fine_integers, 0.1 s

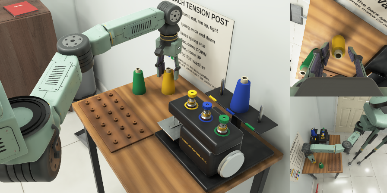R 805 320 80, 0 0 -100, 44 -90 0, 55. Base. Camera 220 -506 715, 40 70 -59, 85 -52 -3
80488,32016,7966,30585,7008,50,5524,0,0,0

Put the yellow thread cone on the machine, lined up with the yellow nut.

80507,32005,7950,30587,6998,68,3329,-3,12,0
